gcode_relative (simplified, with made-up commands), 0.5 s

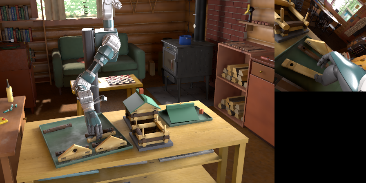R -58 -694 39, 1 0 -100, 35 -94 1, 27, tips 15 25 125, 23 68 126, 6 67 126, -10 40 66, -22 39 60. Base. Camera 9 -2161 810, 10 94 -34, 99 -11 -2

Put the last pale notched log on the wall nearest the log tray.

G91 G1 X14.3 Y17.6 Z15.4 A0.4 B-0.1 C4.5 S26.1
